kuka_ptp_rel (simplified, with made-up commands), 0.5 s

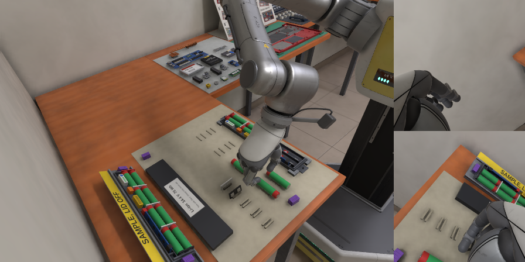R joints 110 48 -107 95 -90 59 -106, 614 -82 55, -22 0 -97, 97 -7 -22, 13, tips 16 30 122, 18 72 123, 7 47 80, -11 44 71. L joints 78 72 -36 114 79 -98 56, 625 300 306, 0 0 -100, -100 0 0, 104, tips 9 10 133, 25 -112 135, 6 -113 135, -11 -113 131. Torso joints 602. Base. Camera 930 140 530, -41 -64 -65, -79 61 -10

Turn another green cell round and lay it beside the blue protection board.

R: PTP_REL {A1 -2.38, A2 -1.80, A3 -0.65, A4 1.03, A5 -3.35, A6 -2.13, A7 3.52}
R: GRIP(13.2)
